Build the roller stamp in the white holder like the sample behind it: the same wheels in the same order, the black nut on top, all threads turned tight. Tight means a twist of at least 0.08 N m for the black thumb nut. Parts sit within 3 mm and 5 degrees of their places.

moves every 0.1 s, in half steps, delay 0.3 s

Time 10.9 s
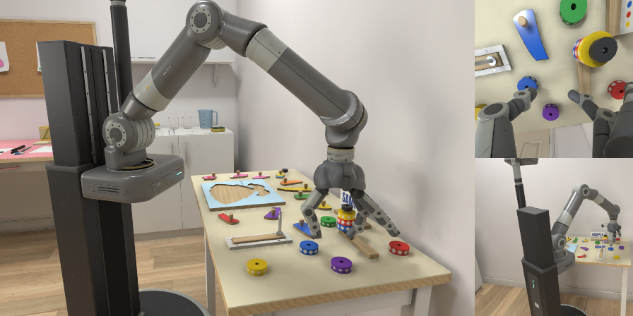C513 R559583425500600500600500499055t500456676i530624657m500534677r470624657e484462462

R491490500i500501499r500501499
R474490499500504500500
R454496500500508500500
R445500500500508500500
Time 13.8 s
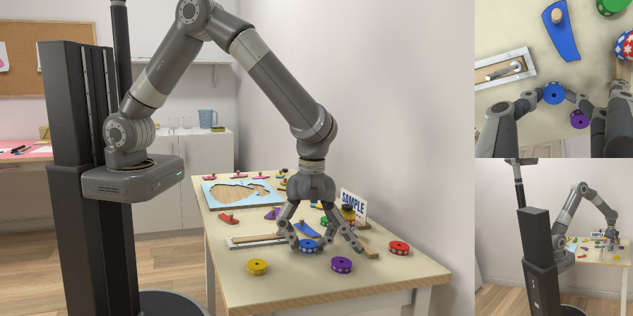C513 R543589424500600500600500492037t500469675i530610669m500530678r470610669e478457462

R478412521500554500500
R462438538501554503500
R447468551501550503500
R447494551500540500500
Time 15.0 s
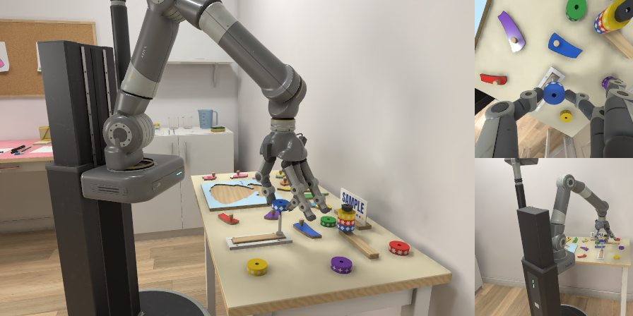C513 R528569438500600500571500430037t500469675i530606671m500529678r470606671e456442476

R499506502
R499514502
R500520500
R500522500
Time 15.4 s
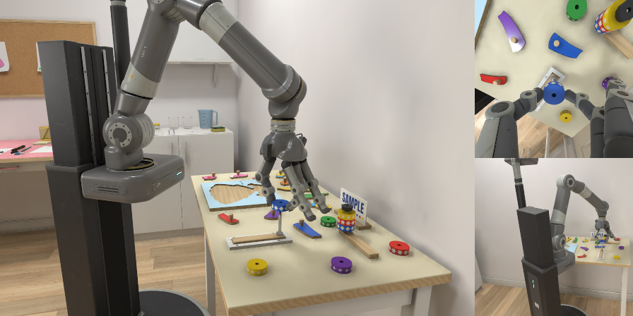C513 R528569438500600500571500430037t500469675i530606671m500529678r470606671e457442476

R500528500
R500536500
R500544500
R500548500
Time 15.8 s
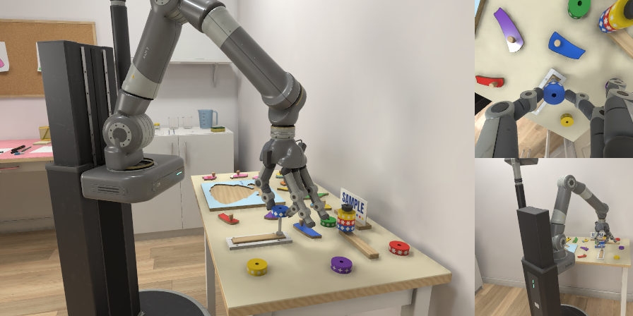C513 R528575439500600500571500430037t500469675i530606671m500529678r470606671e460444475

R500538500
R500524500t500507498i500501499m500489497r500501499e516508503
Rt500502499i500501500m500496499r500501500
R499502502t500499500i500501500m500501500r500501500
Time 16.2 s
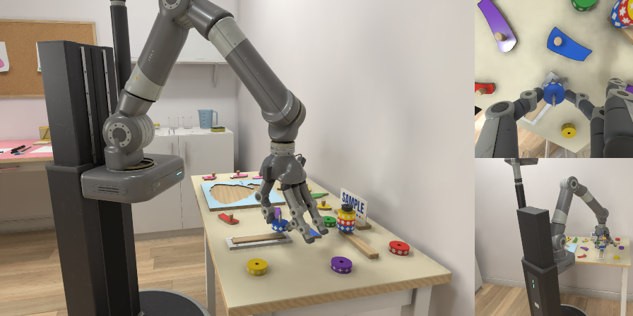C513 R528584439499600500571501430037t500469675i530606671m500529678r470606671e465446474

R498500499t500498500m500502500
Rt500497500m500503500
hold
hold
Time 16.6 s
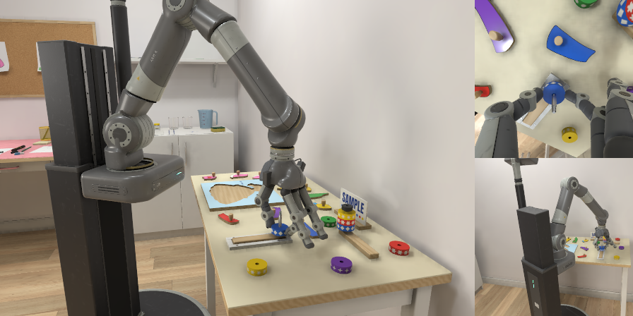C513 R528586439500600500571500430040t500468675i530606671m500531678r470606671e467447474

Rt500498500i500508494m500501500r500508494
Ri500507495m500501500r500507495
Ri500514490m500501500r500514490
Ri500512491r500512491
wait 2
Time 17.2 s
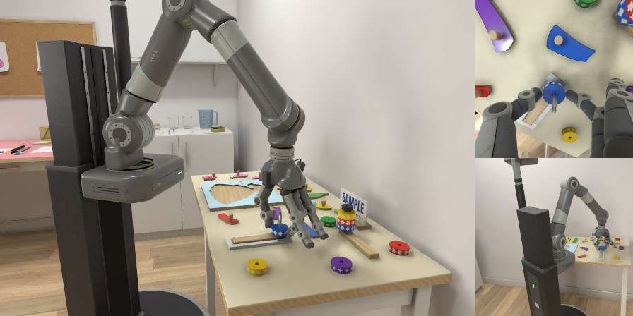C513 R527586439500600500571500430046t500464675i530607671m500533678r470607671e467447474

R500488500t500496500i500505496m500504500r500505496
R500474500i500505496r500505496
R500452500501502498500i500505496r500505496
R503434499501504498500i500505495r500505495
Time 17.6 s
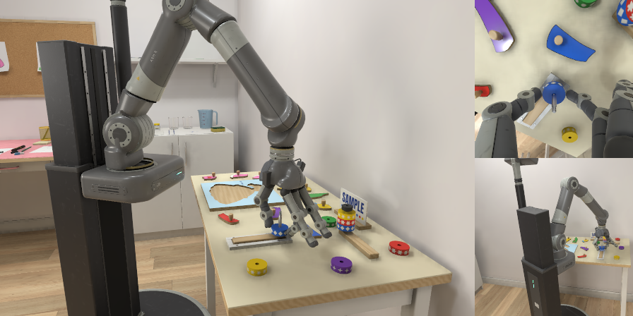C513 R527586439500600500571500430047t500464675i530616664m500534678r470616664e467447474

R512432497503506497500i500504496r500504496
R527444494506510496500i500504496r500504496
R555464485507514494500
R581482479508516491500
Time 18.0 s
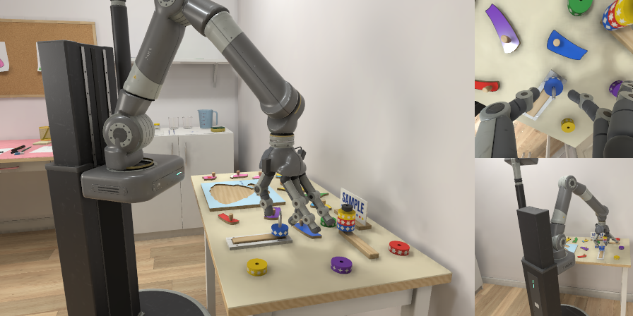C513 R528574438501600501570499428054t500461675i530621660m500538678r470621660e459443475

R595494478508518491500
R597498477507518488500
R597500477507518488500
R597502477507518488500i500505496
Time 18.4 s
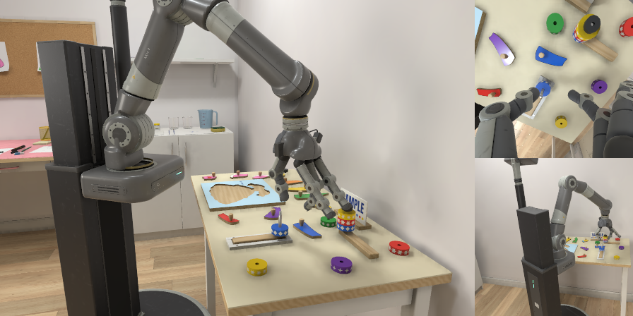C513 R542567435507600506561500421054t500460675i530621660m500538678r470621661e466447473

R597502477506518485500r500505496
R597502479505518485500
R597502477504520486500i500501499
R597508477504520486500r500501499
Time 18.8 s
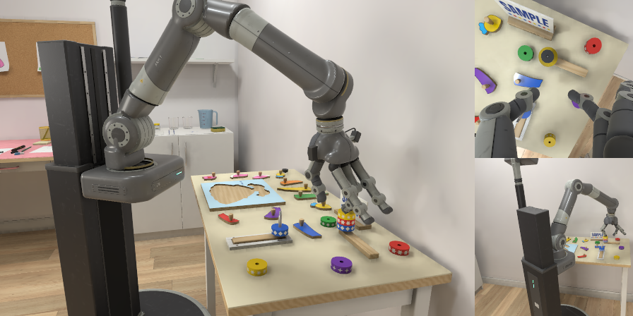C513 R564567430516598510550501413054t500460675i530623659m500538678r470621660e478456468

R592522479505518485500
R581538481504516486500
R557556486502512490500
R532566492501506492500
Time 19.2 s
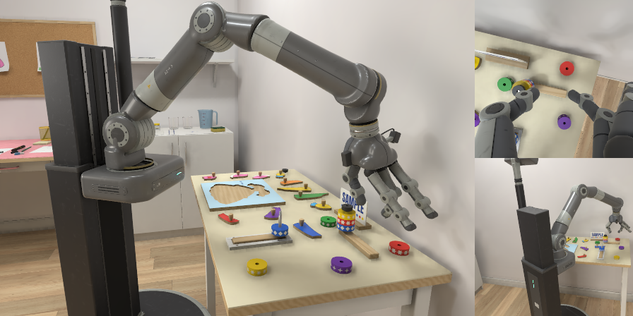C513 R583567426524596511538500408054t500460675i530625657m500538678r470625657e487464465

R512552497
R503532499
R499516502
hold
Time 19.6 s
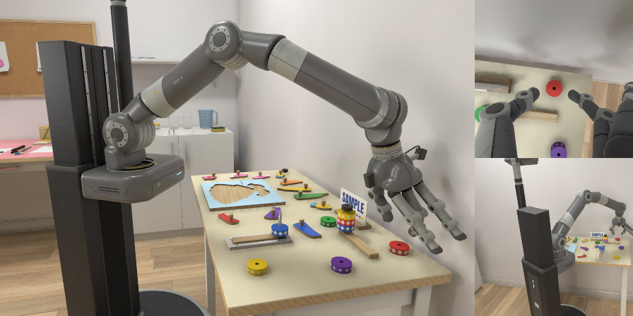C513 R597579424531594511530501405054t500460675i530625657m500538678r470625657e495475461

hold
hold
R500506500
R499514502
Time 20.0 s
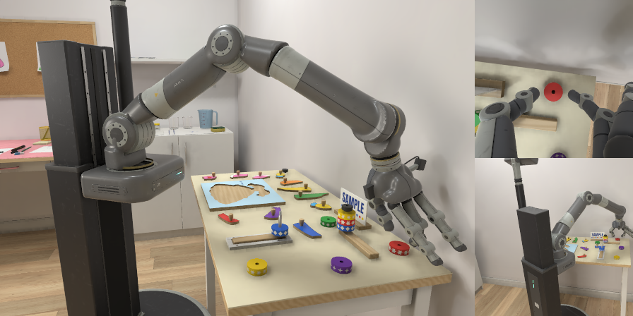C513 R597583424533594511530500405054t500460675i530625657m500538678r470625657e496476460

R499526502t500502500i500498502m500495499r500498501
R500532500i500499500m500497500r500499500
R502526501t500510500m500490500r500501499
R500516500t500502500m500497500r500501500
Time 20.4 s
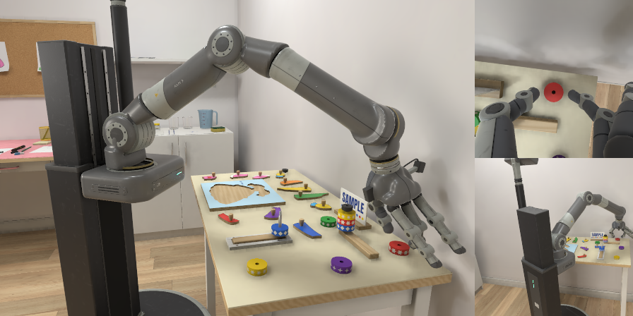C513 R597585424533594511530500405054t500460675i530625657m500538678r470625657e497477460

R500508500t500502500i500503497m500498500r500501499
Rt500504500m500496500
Rt500504500
hold
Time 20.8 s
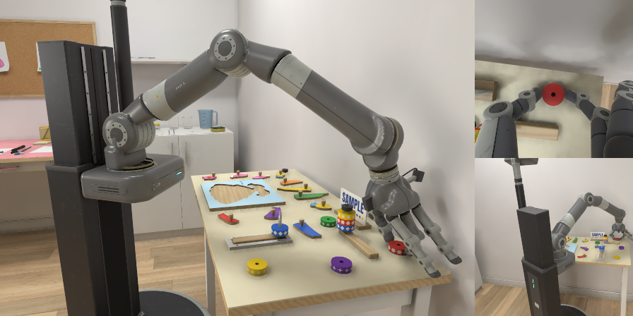C513 R597590424533594511530500405042t500465675i530619662m500531678r470625657e498479459

Rt500501500i500504496r500500501
Rt500505499i500501499m500491497r500497503
R500498500t500508498i500497503m500485496r500493506
R500488500i500494505r500493506
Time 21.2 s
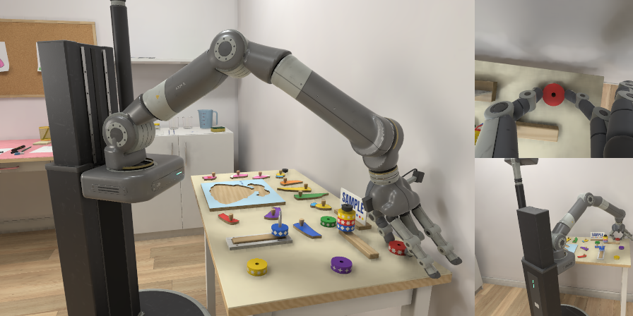C513 R597591424533594511530500405040t500467676i530620661m500530678r470624657e498479459

R500472500t500510497i500493505m500486496r500492506
R498446499i500493505r500492506
R496424500i500495504r500492506
R483410504i500494504m500486496r500492505
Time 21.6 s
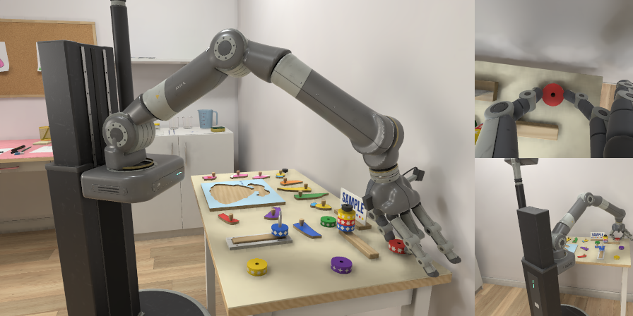C513 R597588424533594511530500405038t500467676i530614666m500528678r470618663e497478460

R463414510499496502500t500510498i500496503r500492505
R434436515499482502500i500499501r500492505e450440515
R411464518502470501500r500492505
R401486517502460501500r500492505
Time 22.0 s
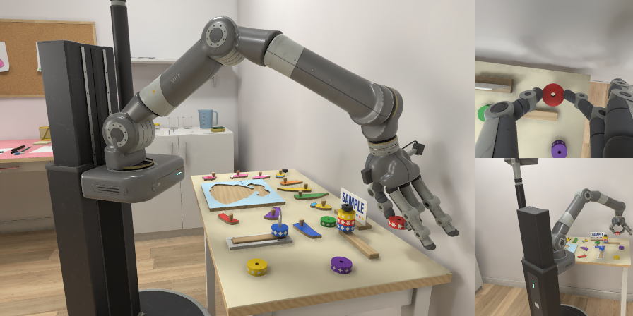C513 R594572424533594510531500405037t500467675i530607671m500528678r470609669e493471462

R397496520501454503500
R396502522501452503500
R396502522501452503500
R395502519501452503500
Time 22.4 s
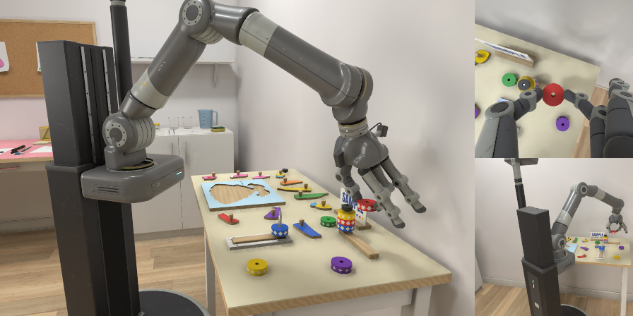C513 R575564428530594518553499415037t500467676i530608670m500528678r470600674e480458463

R397502520501452503500
R398502523502454501500
R399502521501456503500
R413508519501468503500
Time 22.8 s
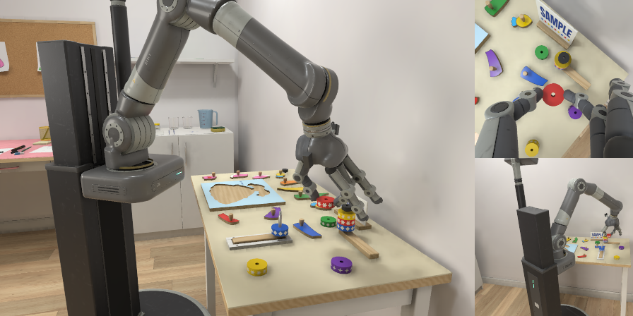C513 R551564433521594527580499439037t500467676i530608670m500528678r470598676e467450461

R434514515501482503500
R461520509
R484520502
R496512500
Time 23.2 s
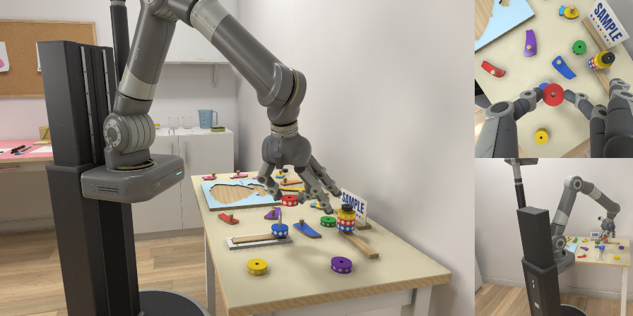C513 R531566437514594532593499463037t500467676i530608670m500528678r470598676e456444461

hold
hold
hold
R500506500
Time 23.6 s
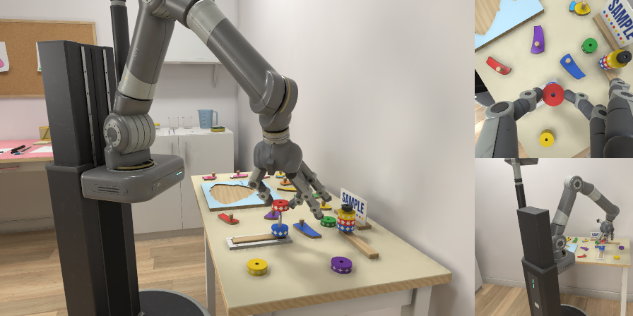C513 R528569438512594532594500465037t500468676i530608670m500528678r470598676e455444461

R499512502
R500518500
R500520500
R500522500
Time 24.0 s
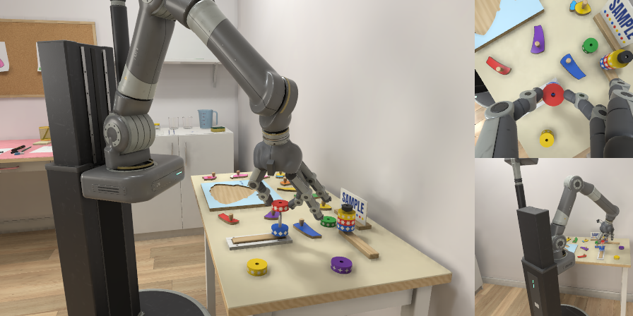C513 R527569438512594532594500465037t500468676i530608670m500528678r470598676e455444461

R500526500
R500532500
R500534500
R500528500
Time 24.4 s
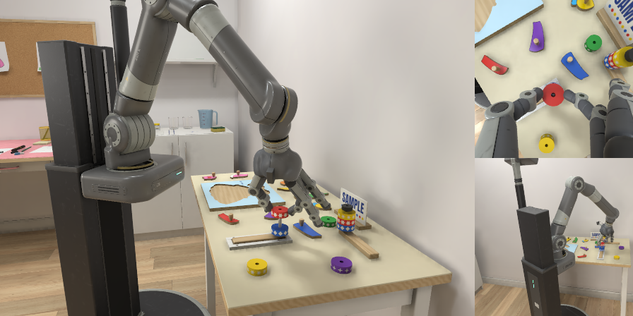C513 R527575438512594532594500465037t500468676i530608670m500528678r470598676e458446459

R500518500t500507498m500489497
Rt500503499m500496499
Rt500499500m500501500
Rt500498500m500502500
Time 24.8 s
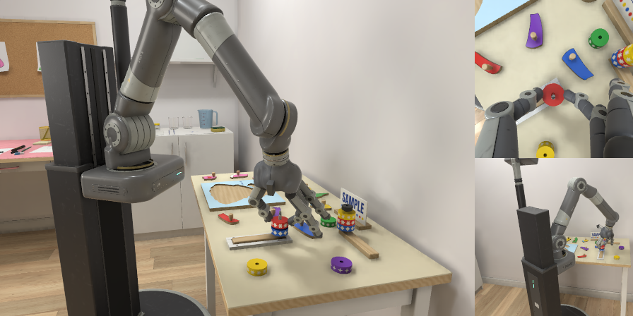C513 R528581438512594532594500465037t500468676i530608670m500528678r470598676e461447457

Rt500496500m500503500
hold
Rm500502500
Rt500499500i500508494m500502500r500513492
Rm500502500r500515491
Ri500509493r500516490
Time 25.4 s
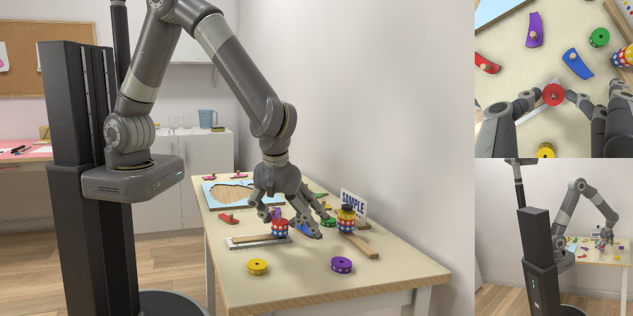C513 R528581438512594532594500465045t500464676i530608670m500532678r470598676e461448457

Ri500510492r500515489
Ri500509493r500512491
Rr500509492
Rt500497500i500503497m500504500
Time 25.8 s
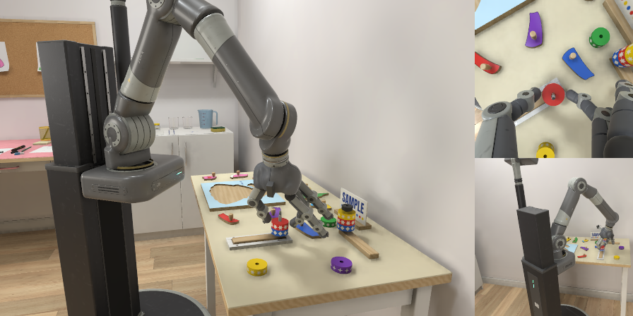C513 R528581438512594532594500465047t500463676i530618663m500534678r470615665e461448457

R500490500r500503497
R500476500i500503497m500503500
R498458499497498501500
R498444495495496502500i500504496
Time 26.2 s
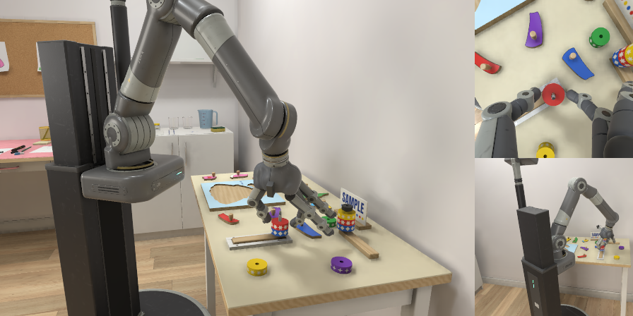C513 R528581438512594532594500465050t500462676i530622659m500536678r470623658e461448457

R490446478489494504500
R480458456487492505500
R469476436484490506500i500504496
R463492420482488505500
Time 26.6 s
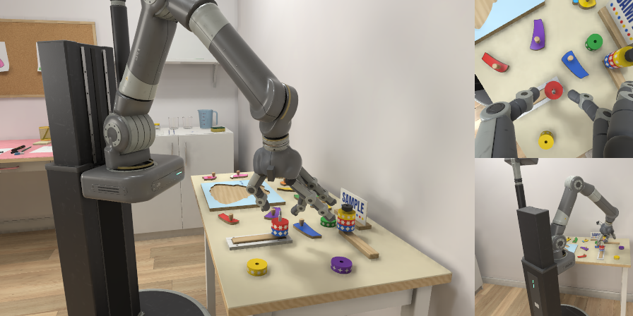C513 R526570436510596528595500467053t500461676i530622660m500537678r470624657e455444462

R461500415482488505500
R458508416480488506500
R461524424480488506500
R468542434481488505500
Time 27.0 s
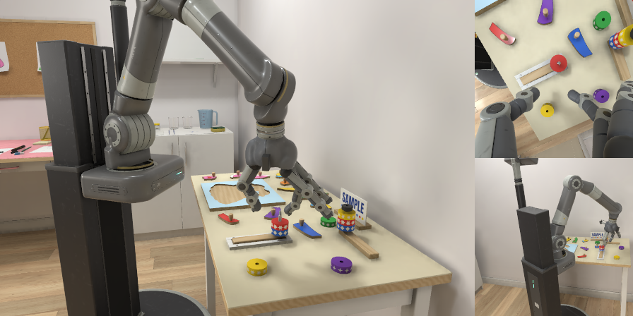C513 R520567421505598518597499474053t500461676i530622660m500537678r470624657e453443461

R478558455483490504500
R489562480488494501500
R496550494
R499532497
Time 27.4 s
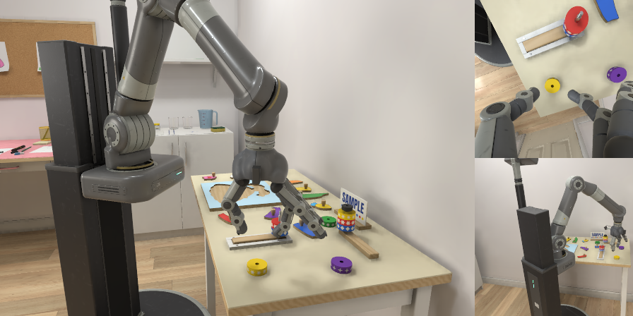C513 R511575404500600503599500484053t500461676i530622660m500537678r470624657e456445457

R500514500
hold
hold
hold
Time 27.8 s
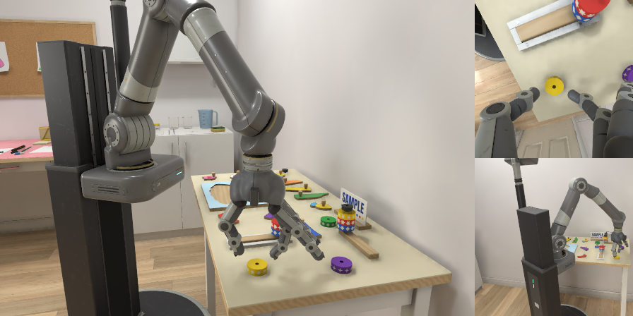C513 R511583403500600501599500485053t500461676i530622660m500537678r470624657e460448455

R500506500
R501514503i500503497m500499500
R501524503t500503500i500502498m500494499r500498502
R501530503i500503497m500497500r500501500
R500528500t500510500m500495500
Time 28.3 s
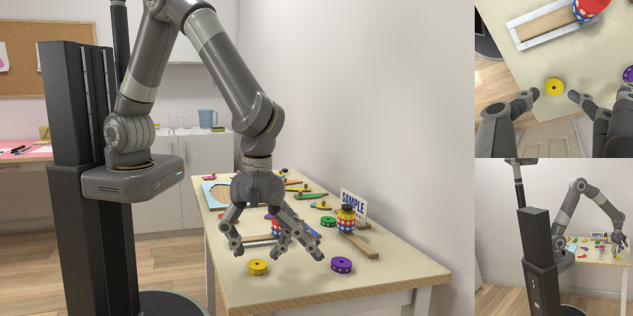C513 R511584403500600500599500485053t500461676i530622660m500537678r470624657e460448455

R500518500t500505500m500496500
R500508500t500505500m500495500
Rt500504500m500495500r500501499
Rt500502500m500497500r500501499
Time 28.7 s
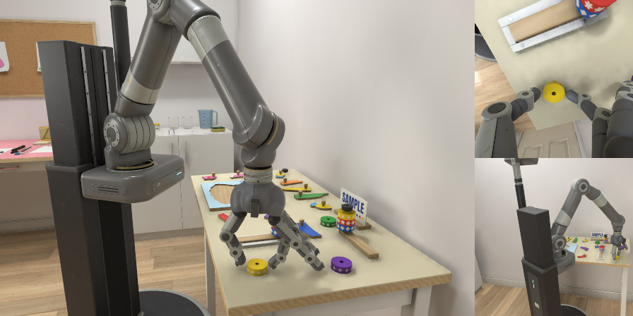C513 R511590404500600500599500485047t500464676i530621661m500534678r470625657e463450453

Rt500506499i500501499m500492498r500499501
Rt500509498i500497503m500487496r500494505
Rt500509497i500493505m500486495r500491507
R500498500t500511497i500492506m500485496r500491507
R500488500t500510497i500492505r500492506
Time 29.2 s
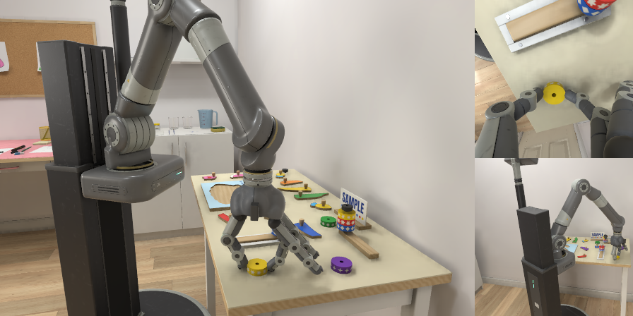C513 R511591404500600500599500485039t500468676i530620661m500530678r470622659e463450452

R500474500500498500500i500492505r500492505
R500452500500490500500i500492505r500492505
R500434500500480500500i500492505r500493504
R502428505500472500500i500492505r500492504
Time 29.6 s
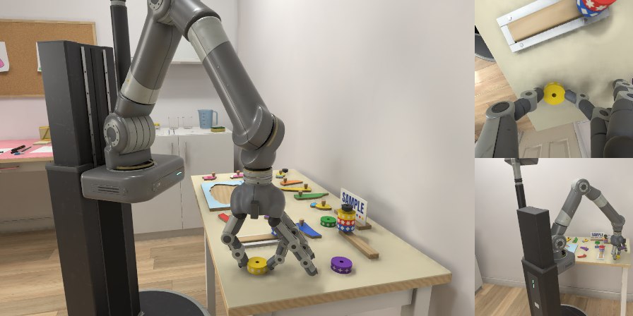C513 R511589404500600500599500485037t500469676i530610668m500530678r470612667e463450453

R506430511499468502500
R515440526499466502500r500493503
R521450542500464500500i500499500r500493503
R524468554502464501500
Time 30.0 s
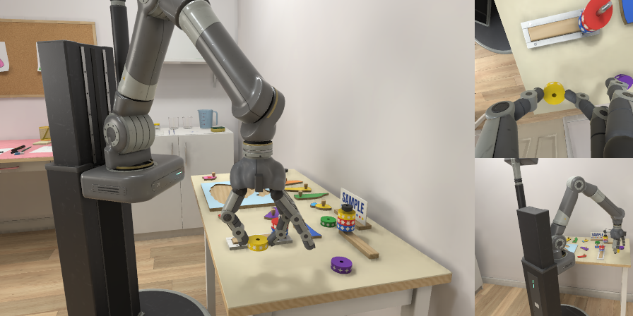C513 R511575404501600500600499502037t500469675i530601674m500530678r470603673e456445457

R529484563502464501500
R531494564500466500500i500498501
R530498566500466500500
R530500566500464500500i500497501
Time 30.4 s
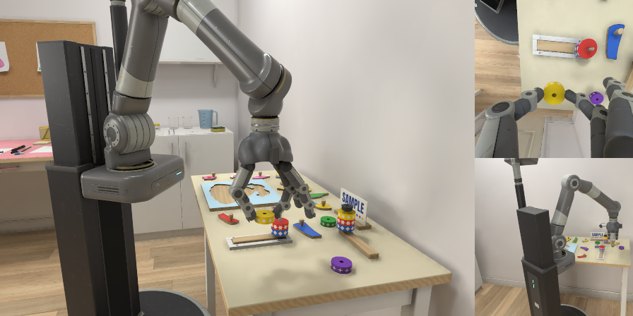C513 R517565416500600500594500533037t500469675i530599675m500530678r470595676e449441464

R531502564500466500500
R530506561502474501500
R525512552502484501500i500498500
R515518531
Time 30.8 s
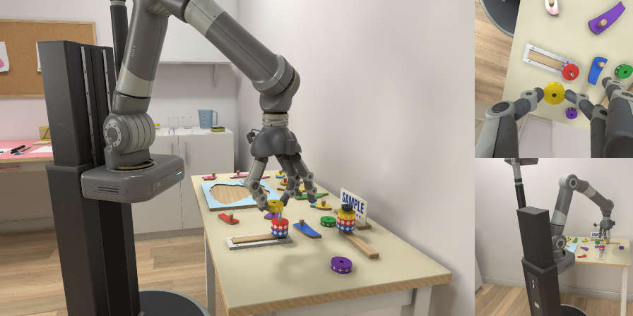C513 R524565431500600500582500557037t500469675i530596676m500530678r470595676e450441467

R506518511501498498500
R501510503
hold
R500500500500500500500
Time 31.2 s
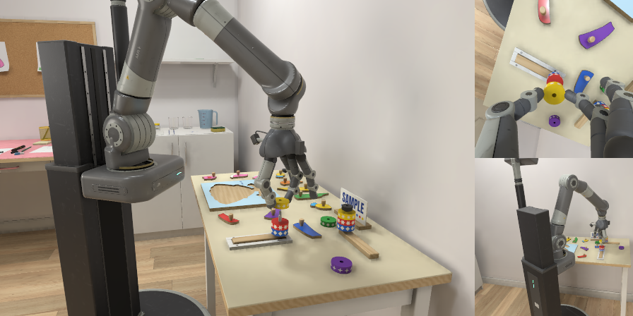C513 R527568438500600500577500564037t500469675i530594676m500530678r470595676e453441468

hold
hold
R500506500
R498512499
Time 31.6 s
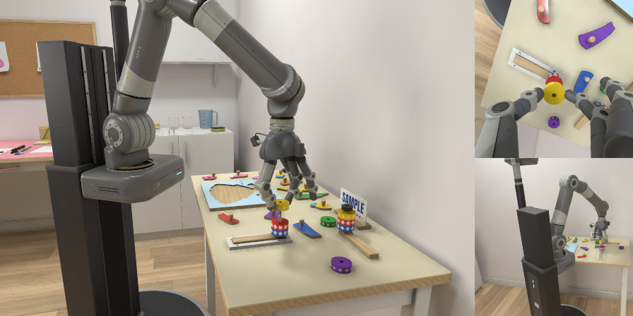C513 R527569439500600500577500564037t500469675i530594676m500530678r470595676e453441468

R498518499
R500520500
R500524500
R500526500
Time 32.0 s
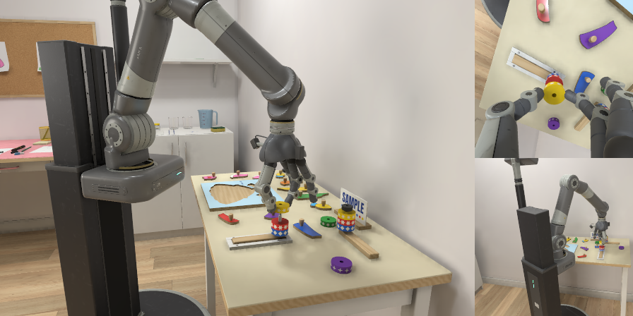C513 R527571439500600500577500564037t500469675i530594676m500530678r470595676e453442467

R500522500
R500516500t500507498m500488497
Rt500502499m500496499
R500502500t500499500m500501500
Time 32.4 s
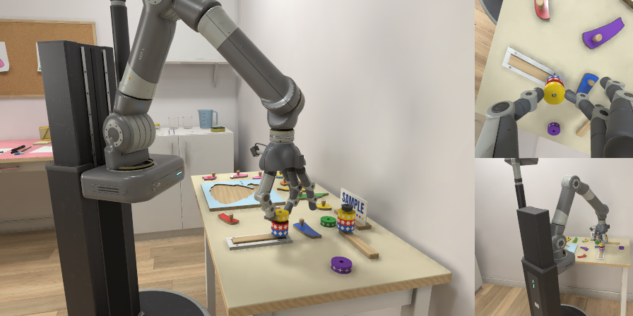C513 R527576438500600500577500564037t500469675i530594676m500530678r470595676e456443466

Rt500498500m500502500
Rt500497500m500503500
Rt500497500
Rt500497500i500504498m500502500r500504498
Ri500516492r500514492
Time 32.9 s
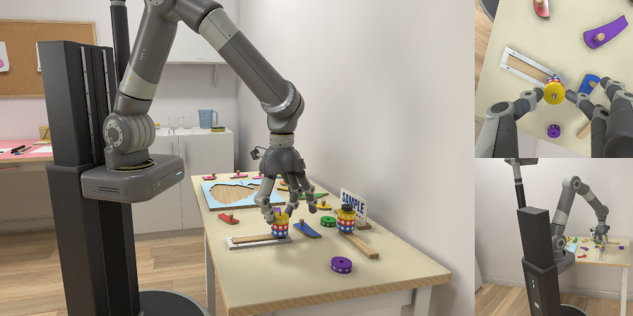C513 R527578439500600500577500564041t500468676i530594676m500532678r470595676e457444465

Rt500498500i500519490r500520489
Ri500522487r500518489
Ri500516489r500513491
Ri500511492r500511492
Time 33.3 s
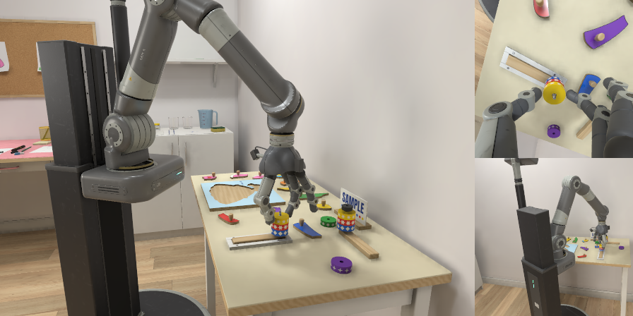C513 R527578439500600500577500564046t500464676i530603672m500534678r470602672e457444465

Ri500506495r500508494
R500498500t500497500m500503500r500506496
R500488500
R499474502i500501499m500503500
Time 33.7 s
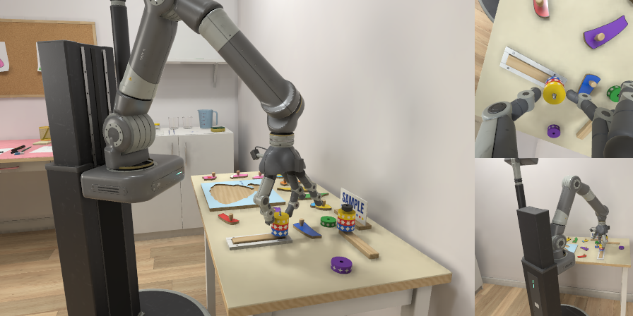C513 R527578439500600500577500564047t500464676i530623659m500534678r470621660e457444465

R499458506
R504450517r500501499
R509460545500496500500
R513478575499490502500t500504500m500496500
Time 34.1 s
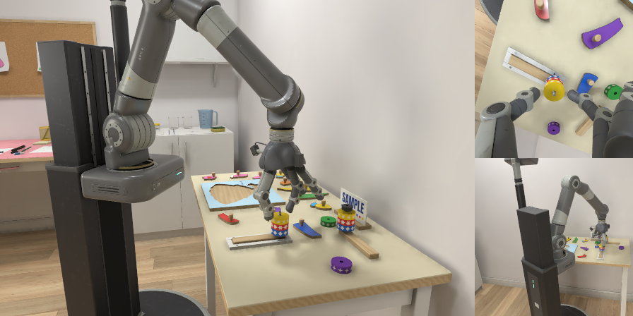C513 R527574439500600500577500564052t500461676i530624658m500537678r470624658e456443466

R517492601499478502500m500495500
R521498621500466500500t500505500
R521500625500460500500t500504500m500495500
R521500625500458500500t500501500m500499500
